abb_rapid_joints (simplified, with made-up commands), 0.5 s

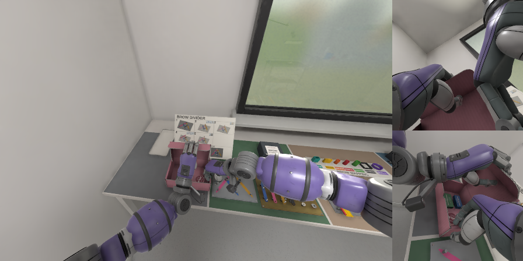R joints 77 42 -87 101 50 -39 17, 467 -58 89, 1 1 -100, 62 78 1, 18, tips 15 31 125, 21 63 125, 4 65 126, -13 64 121. L joints 38 16 -53 77 -120 -55 138, 556 18 197, 97 -18 -13, -13 2 -99, 10, tips 16 -44 120, 21 -70 125, 4 -69 126, -13 -69 121. Torso joints 469. Base. Camera 153 3 635, 77 3 -64, 3 -100 0
T_ROB_R: MoveAbsJ [77.3,42.5,-86.9,101.5,50.4,-39.2,16.5], v10, fine, tool0;
T_ROB_R: g_MoveTo 18.2;
T_ROB_R: Set_thumb [14.7,30.5,124.6];
T_ROB_R: Set_index [21.0,62.9,125.3];
T_ROB_R: Set_middle [4.0,64.6,125.7];
T_ROB_R: Set_ring [-12.7,64.2,121.1];
T_ROB_L: MoveAbsJ [37.7,16.0,-52.9,77.0,-119.7,-54.7,138.0], v10, fine, tool0;
T_ROB_L: g_MoveTo 10.3;
T_ROB_L: Set_thumb [16.3,-44.0,119.7];
T_ROB_L: Set_index [21.3,-69.6,125.0];
T_ROB_L: Set_middle [3.8,-68.9,126.1];
T_ROB_L: Set_ring [-12.6,-69.3,121.2];
Set_torso [469.3];
Set_base [0.0,0.0,0.0];

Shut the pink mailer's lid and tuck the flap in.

T_ROB_R: MoveAbsJ [77.4,42.3,-87.0,101.1,50.8,-39.3,16.3], v10, fine, tool0;
T_ROB_R: g_MoveTo 17.3;
T_ROB_R: Set_thumb [14.8,30.5,124.7];
T_ROB_R: Set_index [21.0,62.7,125.9];
T_ROB_R: Set_middle [4.1,62.3,125.6];
T_ROB_R: Set_ring [-12.7,64.5,121.2];
T_ROB_L: MoveAbsJ [40.6,13.3,-55.1,67.1,-122.1,-59.7,144.1], v80, fine, tool0;
T_ROB_L: g_MoveTo 0.0;
T_ROB_L: Set_thumb [16.4,-43.5,119.7];
T_ROB_L: Set_index [21.0,-65.4,123.9];
T_ROB_L: Set_middle [4.2,-65.8,124.3];
T_ROB_L: Set_ring [-12.8,-66.5,120.7];
